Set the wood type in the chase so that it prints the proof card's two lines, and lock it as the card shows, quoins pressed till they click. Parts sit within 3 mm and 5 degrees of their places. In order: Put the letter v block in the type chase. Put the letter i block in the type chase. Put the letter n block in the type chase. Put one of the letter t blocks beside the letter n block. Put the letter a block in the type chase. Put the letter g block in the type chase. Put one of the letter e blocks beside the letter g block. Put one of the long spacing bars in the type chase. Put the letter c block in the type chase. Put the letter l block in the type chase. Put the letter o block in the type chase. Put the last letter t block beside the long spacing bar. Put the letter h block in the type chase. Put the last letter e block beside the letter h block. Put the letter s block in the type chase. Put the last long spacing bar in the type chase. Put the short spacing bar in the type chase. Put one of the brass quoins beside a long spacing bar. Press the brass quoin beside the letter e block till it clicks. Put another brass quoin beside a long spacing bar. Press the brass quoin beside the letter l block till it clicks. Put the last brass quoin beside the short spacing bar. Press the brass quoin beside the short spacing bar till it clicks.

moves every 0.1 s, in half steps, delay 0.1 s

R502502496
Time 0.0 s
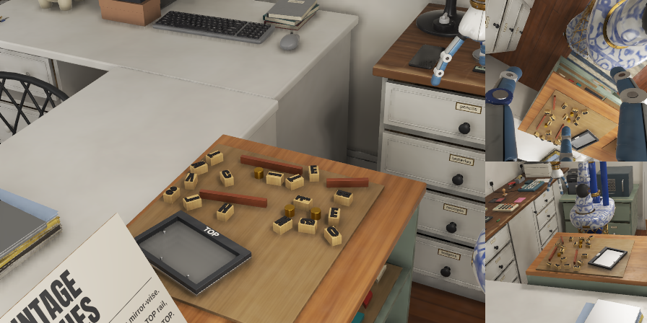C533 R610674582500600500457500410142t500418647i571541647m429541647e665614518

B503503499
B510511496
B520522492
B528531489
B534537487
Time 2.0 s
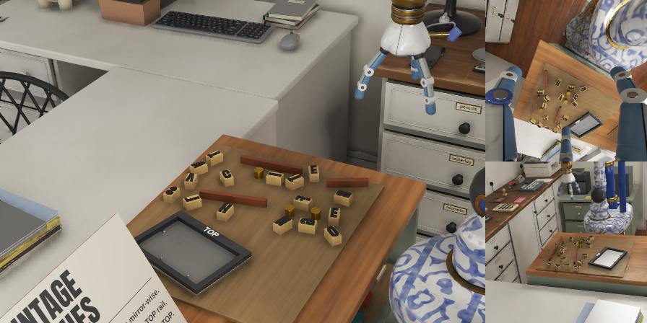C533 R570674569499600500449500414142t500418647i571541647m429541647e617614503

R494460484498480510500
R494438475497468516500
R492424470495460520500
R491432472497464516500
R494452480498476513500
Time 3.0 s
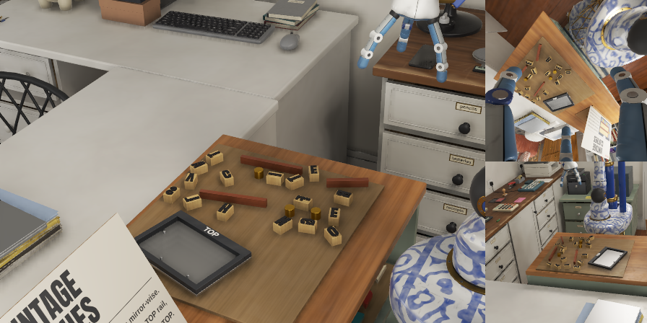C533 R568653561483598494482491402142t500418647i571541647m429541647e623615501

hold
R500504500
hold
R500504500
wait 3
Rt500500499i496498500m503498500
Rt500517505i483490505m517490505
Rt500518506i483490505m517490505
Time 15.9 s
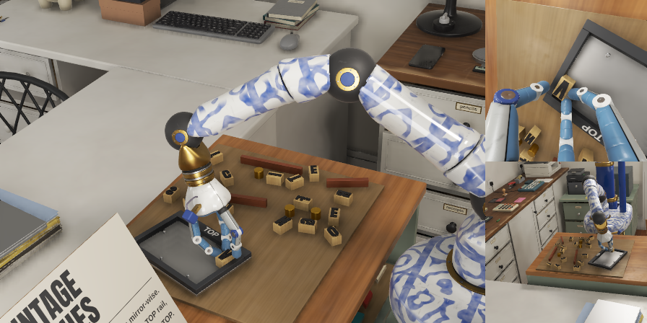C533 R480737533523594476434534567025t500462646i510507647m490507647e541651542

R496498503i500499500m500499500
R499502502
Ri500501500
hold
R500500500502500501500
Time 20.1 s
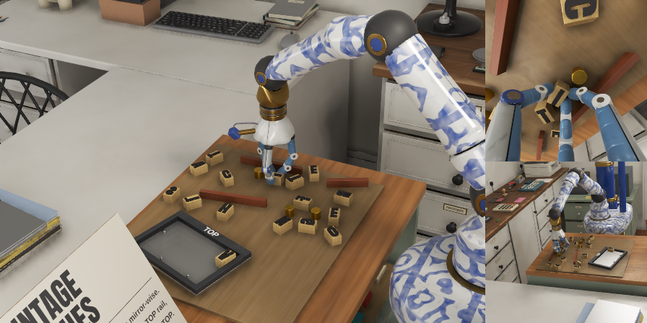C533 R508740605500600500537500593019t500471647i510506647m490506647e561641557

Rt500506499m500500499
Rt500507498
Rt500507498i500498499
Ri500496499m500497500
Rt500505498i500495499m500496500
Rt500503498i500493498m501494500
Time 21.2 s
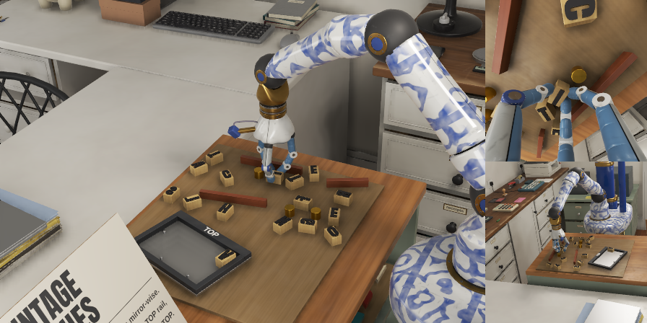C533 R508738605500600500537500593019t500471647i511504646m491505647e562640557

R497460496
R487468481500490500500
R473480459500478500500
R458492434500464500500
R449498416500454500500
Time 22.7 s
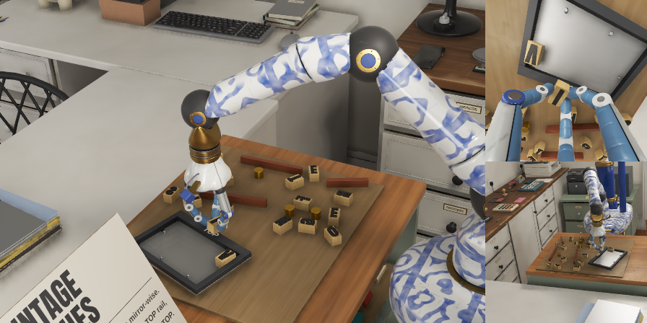C533 R472731544501600501433500574019t500471647i511504646m491505647e548641537

R484508473499486502500
hold
hold
hold
R503514499500504500500
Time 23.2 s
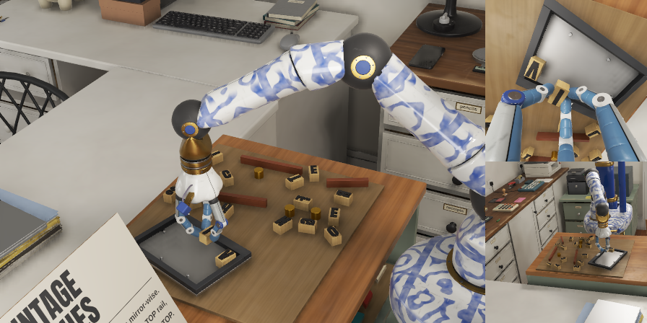C533 R471731542500600500430500571019t500471647i511504646m491505647e546642536

R503526499500506500500
R502532501
R504530502500502500500
R504522502
R504514502
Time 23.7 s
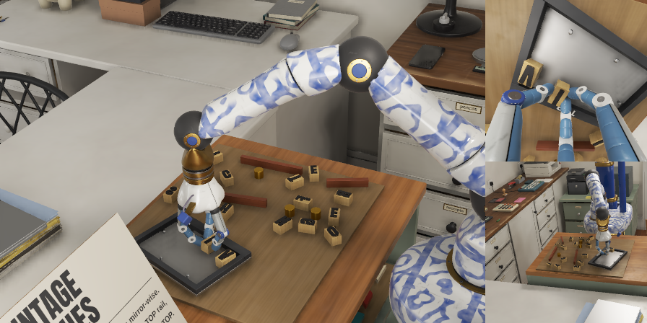C533 R471738542501600500432500574019t500471647i511504646m491505647e545644536

hold
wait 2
Rt500491500i498503501m498502499
Rt500486500i498504502
Rt500483500i497505502m497503499
Rt500496500i500501500m499501500
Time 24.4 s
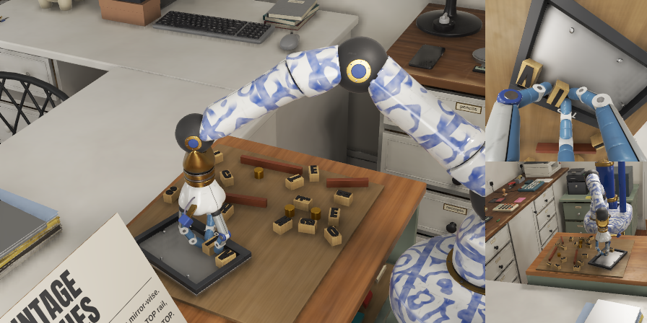C533 R471739542500600500432500574027t500460646i510508648m489506646e545644536

Rt500504500i501498499m500499500
Rt500510500m501499501
Rt500505500
hold
Rt500499500
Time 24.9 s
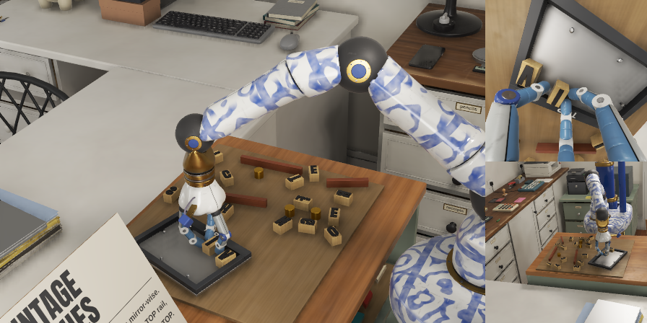C533 R471739542500600500432500574025t500463647i510506647m489506647e545644536

Rt500499500
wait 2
R498500504484498486500
R497496505471496473500
R498498504467496471500
R504498497472496476500
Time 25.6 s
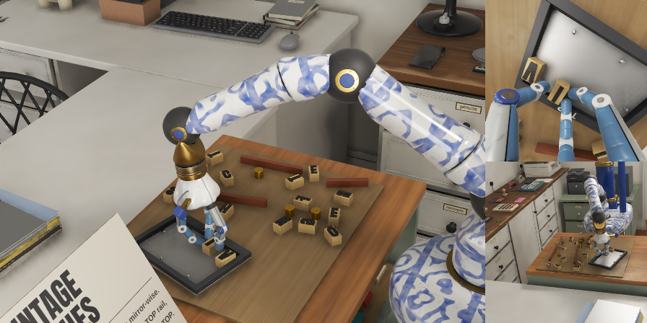C533 R471738542516597484432522570025t500463647i510506647m489506647e539655542

R517500484483498485500
R528504473
R525502476
R516500485
hold
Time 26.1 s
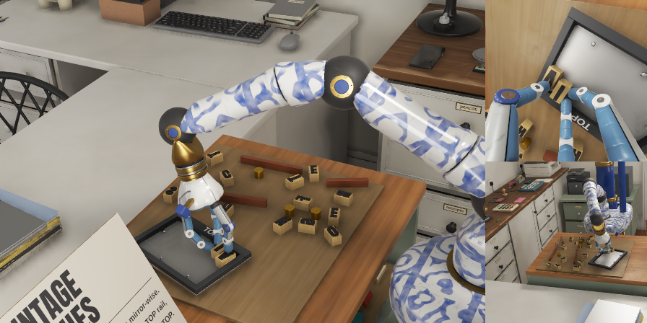C533 R477737537522595477434532568025t500463647i510506647m489506647e540654542

hold
R497500501i500498499m500498499
R495498502i500497499m501497499
Ri500499499m500499499
R499500502i500501500m500501500
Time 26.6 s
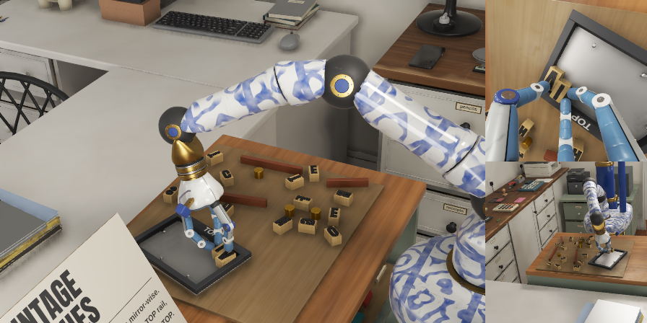C533 R476737537522595477434532568024t500463647i510505646m490505646e539655542

hold
R500502500
R500500500502500501500
R500486500507500508500
R504474502514500513500
R520476514514500513500
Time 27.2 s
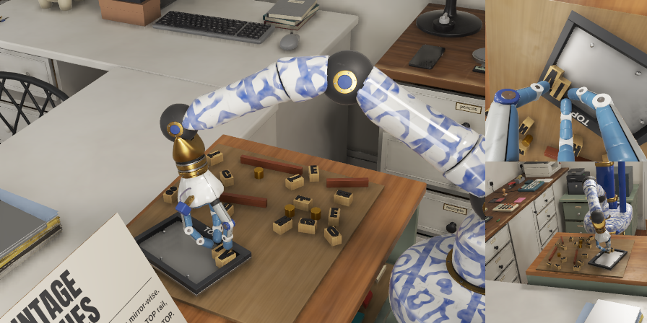C533 R476734538517597482432525569024t500463646i510506646m490506646e542649541

R542486529511502510500
R566494547511504510500e566438511
R586498561513504510500
R594498567515504511500
R590500562513504510500
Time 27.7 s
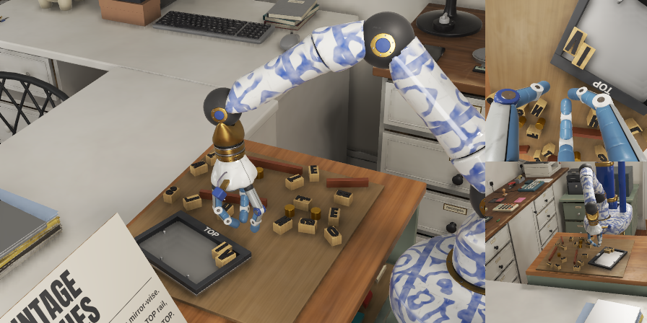C533 R495732552506600494432508573024t500463646i510506646m490506646e561632542

R574506550511504510500
R554510536508502506500
R526508519
hold
R500502500500502500500
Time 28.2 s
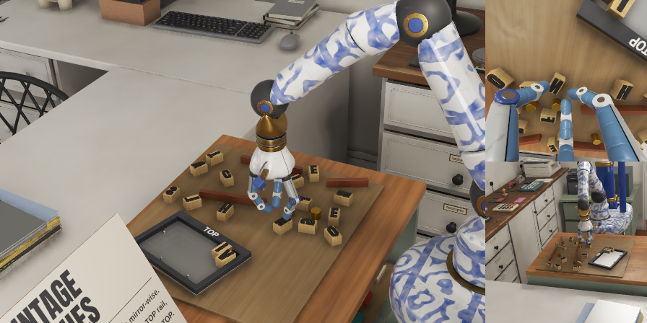C533 R506733560500600500434500575024t500463646i510506646m490506646e570626541

hold
R500502500500500500500
R500506500
R505516498
R509528495
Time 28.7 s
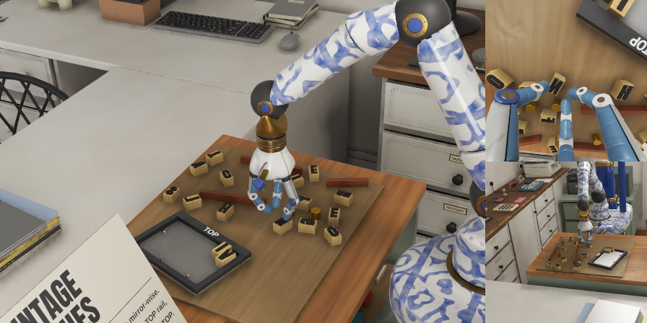C533 R507735560500600500434500575024t500463646i510506646m490506646e570626541

R506532496500502500500
R503530499
R502522496
R502514496
hold
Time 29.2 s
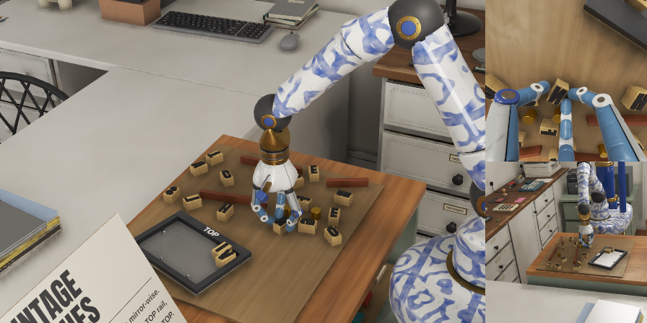C533 R508741559500600500435500576024t500463646i510506646m490506646e568628542

R501504498
hold
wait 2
Rt500509500
hold
hold
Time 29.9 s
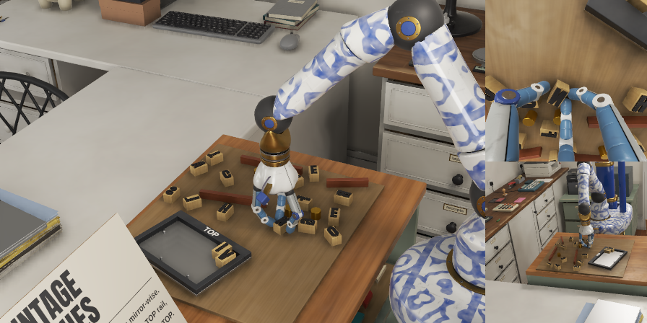C533 R508741559500600500435500576021t500468647i510506646m490506646e568628542

Rt500503500
Rt500504500i500499501m500499501
Rt500505499
Rt500506499i500498501m500498501
Rt500506498m500497500
Rt500506497i500497499m500496499
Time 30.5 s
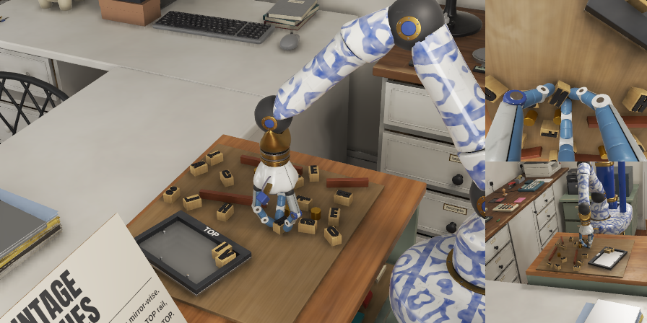C533 R508741559500600500435500576019t500472647i510507648m490507648e568628542

Ri500496498m501496498
Ri500496497m501495497
hold
R500500500
R500490500
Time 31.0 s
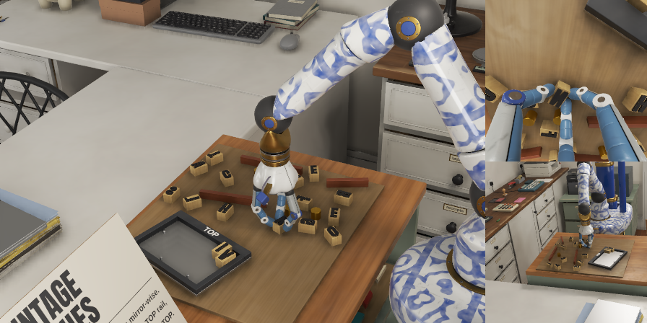C533 R508741559500600500435500576018t500472646i510506646m490506646e568628542

R500478500
R500466500
R496460500
R473468492500498500500
R442480482
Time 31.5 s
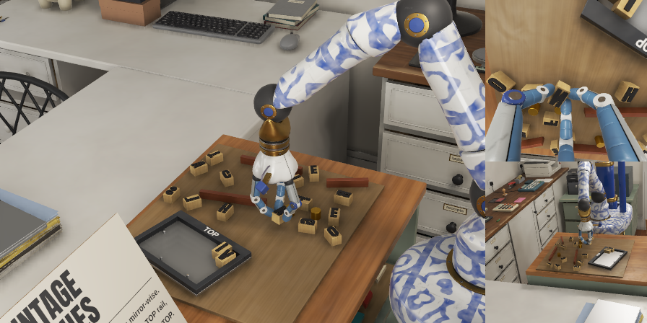C533 R507732559500600500434500575018t500472646i510506646m490506646e570625539

R412492471501496498500
R390500466
R380504463500496500500
R383504462499494502500
R403508467
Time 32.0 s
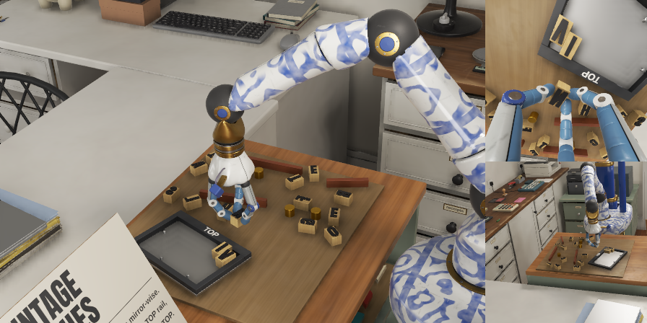C533 R480730550501600499432501573018t500472646i510506646m490506646e551639539

R429512477501498503500
R461510488
R486506496
hold
hold
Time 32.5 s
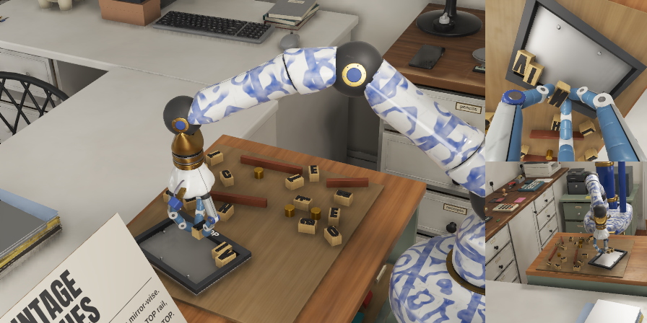C533 R467731545501600500430501572018t500472646i510506646m490506646e543646537

R501516498
R504528497
R504532497
R503530499
R503522504
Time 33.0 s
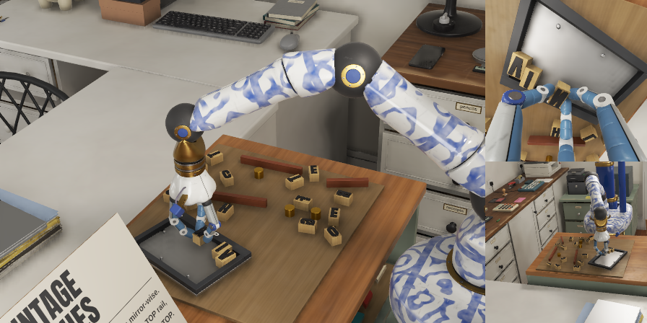C533 R467737545500600500430500572018t500472646i510506646m490506646e542647538

R503514504
Re500504509
R502504501499500497500
hold
R500504500500500500500
